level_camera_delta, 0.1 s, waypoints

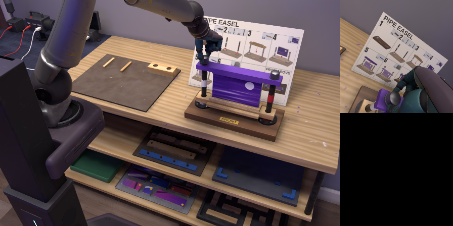R 99 608 1061, 0 100 0, 59 0 80, 13, tips 15 27 125, 15 65 125, 7 45 70, -10 42 61, -21 41 56. Base. Camera 847, -3 63 78, 100 4 0

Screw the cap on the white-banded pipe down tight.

R499498500500500500505t501496499i499505500m500500499r500500499l500500499 B500500500
